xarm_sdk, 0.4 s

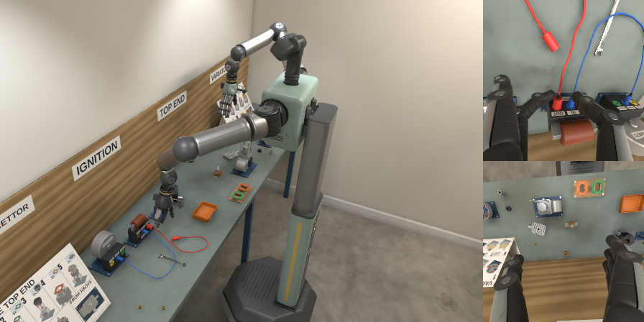R 429 -224 427, 0 0 -100, 0 100 0, 126, tips 0 -75 145, 23 74 147, 0 74 147, -23 74 147. L 474 428 97, 8 25 -96, -9 96 25, 25, tips 0 22 144, 23 -88 140, 0 -21 146, -23 -86 141. Base. Camera -345 1626 1362, 29 -79 -54, -92 -39 7
right.set_servo_cartesian([429.3, -224.4, 426.9, 180.0, -0.1, -180.0])
right.set_gripper_position(850)
right.move_thumb(0.0, -75.3, 145.1)
right.move_index(23.0, 73.6, 146.7)
right.move_middle(0.0, 73.6, 146.7)
right.move_ring(-23.0, 73.6, 146.7)
left.set_servo_cartesian([474.0, 427.6, 96.5, 165.6, 5.5, -176.0])
left.set_gripper_position(171)
left.move_thumb(0.0, 22.3, 143.8)
left.move_index(23.0, -88.4, 140.4)
left.move_middle(0.0, -20.9, 145.6)
left.move_ring(-23.0, -86.0, 140.8)
base.move(0.0, 0.0, 0.0)

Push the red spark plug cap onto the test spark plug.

right.set_servo_cartesian([429.9, -224.1, 426.6, 180.0, -0.1, -180.0])
left.set_servo_cartesian([415.9, 415.4, 91.9, 175.2, 4.5, -150.8])
left.set_gripper_position(236)
left.move_thumb(0.0, 26.9, 144.8)
left.move_index(23.0, -98.6, 132.0)
left.move_middle(0.0, -25.8, 146.5)
left.move_ring(-23.0, -101.5, 130.2)
base.move(0.1, 0.0, 0.0)
